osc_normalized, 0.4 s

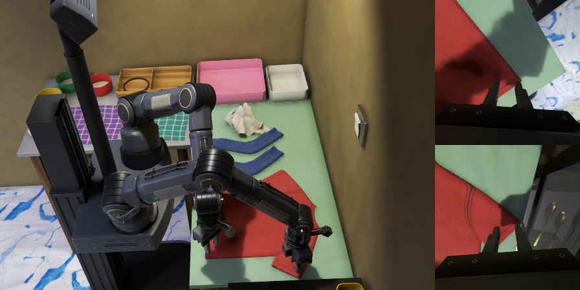R 574 -293 41, 0 0 -100, 25 -97 0, 30. L 309 -210 42, -1 0 -100, -70 -72 0, 30. Base. Camera 391 -1149 1368, -3 73 -68, 100 -2 -6

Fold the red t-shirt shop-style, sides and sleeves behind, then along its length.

[-0.001, -0.001, -0.007, 0.003, 0.004, 0.015, 0.51, -0.005, -0.014, -0.009, 0.007, 0.004, -0.002, 0.51, 0.000, 0.000, 0.000]
